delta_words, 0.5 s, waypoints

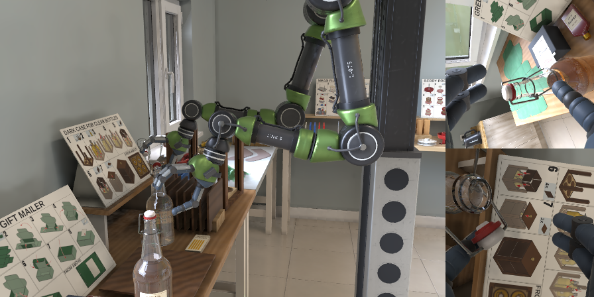R -264 356 1465, -85 50 -18, -49 -87 -11, 70, tips 0 -44 145, 12 43 146, -12 43 146. L -142 345 1015, -78 50 -37, 45 86 22, 70, tips 0 44 145, 12 -43 146, -12 -43 146. Base. Camera 1414, 0 21 98, 100 1 0

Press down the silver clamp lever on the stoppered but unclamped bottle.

R right 3 up 31 near 13t500501500i500500500m500500500 L right 0 open 1t500500500i500500500m500500500
